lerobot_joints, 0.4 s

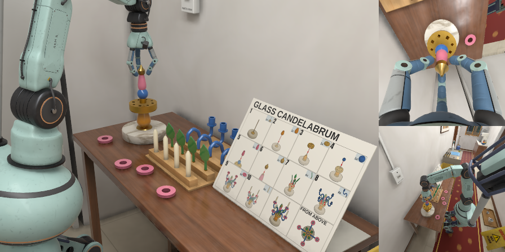R joints -12 2 100 -2 67 -113, 407 79 266, 0 0 -100, -57 82 0, 36, tips 0 -26 146, 23 13 146, -22 13 147. Torso joints 175. Base. Camera -538 -1146 669, 65 66 -38, 71 -70 -1
{"j1.pos": -11.5, "j2.pos": 2.2, "j3.pos": 100.1, "j4.pos": -2.5, "j5.pos": 67.3, "j6.pos": -112.6, "grip.pos": 26, "thumb_x.pos": 0.0, "thumb_y.pos": -26.3, "thumb_z.pos": 146.3, "index_x.pos": 22.7, "index_y.pos": 13.2, "index_z.pos": 146.3, "middle_x.pos": -22.5, "middle_y.pos": 12.9, "middle_z.pos": 146.8, "t1.pos": 175.3, "forward.pos": 0.0, "left.pos": 0.0, "turn_left.pos": 0.0}

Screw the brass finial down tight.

{"j1.pos": -11.5, "j2.pos": 2.4, "j3.pos": 99.8, "j4.pos": -2.4, "j5.pos": 67.7, "j6.pos": -160.7, "grip.pos": 19, "thumb_x.pos": 0.0, "thumb_y.pos": -22.3, "thumb_z.pos": 146.3, "index_x.pos": 18.7, "index_y.pos": 11.2, "index_z.pos": 146.3, "middle_x.pos": -17.5, "middle_y.pos": 9.9, "middle_z.pos": 146.8, "t1.pos": 175.3, "forward.pos": -0.2, "left.pos": -0.1, "turn_left.pos": 0.0}
